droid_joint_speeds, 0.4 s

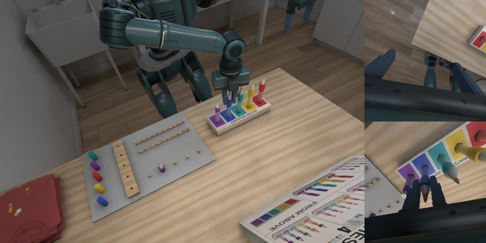R joints 111 22 -120 93 -70 69 94, 476 -89 124, 0 0 -100, 53 85 0, 20. L joints 103 54 -87 98 -80 102 -135, 463 278 244, 0 0 -100, 0 -100 0, 110. Torso joints 363. Base. Camera 829 -492 640, -57 32 -75, 62 77 -14

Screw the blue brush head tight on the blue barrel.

[0.17, -0.11, -0.25, 0.00, 0.22, -0.19, 2.15, 0.88, 0.00, 0.00, 0.00, 0.00, 0.00, 0.00, 0.00, 0.00, 0.001, 0.000, 0.000, 0.000]
